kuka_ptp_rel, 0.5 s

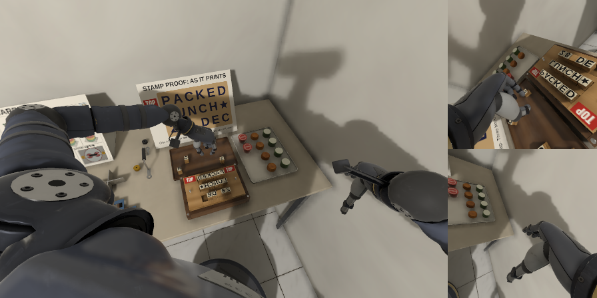R joints 52 45 -59 133 35 -98 69, 458 -146 261, 0 0 -100, 100 0 0, 96, tips 15 -12 123, 21 106 124, 4 106 125, -13 107 122, -28 104 102. L joints 46 71 -71 98 100 -39 -46, 468 317 109, 0 0 -100, -54 84 0, 11, tips 15 -28 124, 15 -66 125, 7 -43 74, -10 -40 66, -21 -39 59. Torso joints 785. Base. Head 29 52. Camera 115 37 709, 53 30 -79, 49 -87 0

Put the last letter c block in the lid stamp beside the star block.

L: PTP_REL {A1 -0.24, A2 -5.68, A3 1.05, A4 -7.27, A5 -41.30, A6 3.89, A7 64.46}
L: GRIP(11.5)
